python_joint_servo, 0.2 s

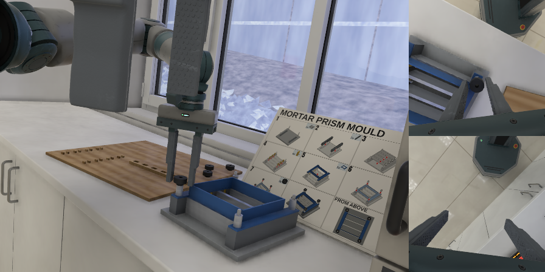R joints 116 38 -85 111 -63 101 -103, 496 -164 347, 0 0 -100, 0 100 0, 128. L joints -46 102 39 138 -91 79 -34, 380 403 99, 0 1 -100, -100 1 0, 40. Torso joints 741. Base. Camera 575 -384 361, -19 96 -19, 97 21 13
right.servo_j([2.026, 0.662, -1.485, 1.943, -1.096, 1.769, -1.796])
right.gripper.move(0.128)
left.servo_j([-0.799, 1.773, 0.682, 2.410, -1.581, 1.387, -0.600])
left.gripper.move(0.040)
torso.move(0.741)
base.move(0.000, 0.000, 0.000)

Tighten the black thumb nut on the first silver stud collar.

right.servo_j([2.025, 0.662, -1.485, 1.944, -1.097, 1.768, -1.796])
left.servo_j([-0.804, 1.776, 0.684, 2.404, -1.574, 1.386, 0.067])
